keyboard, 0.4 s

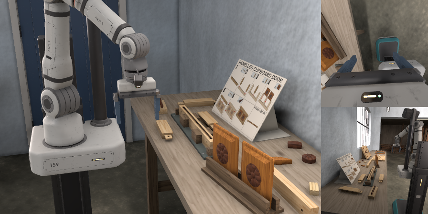R -81 456 1209, 0 100 0, -97 0 -23, 110. Base. Camera 739, -1 33 94, 100 2 0

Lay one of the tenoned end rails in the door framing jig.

> d1 w1 q1 B -75 -10 11.9
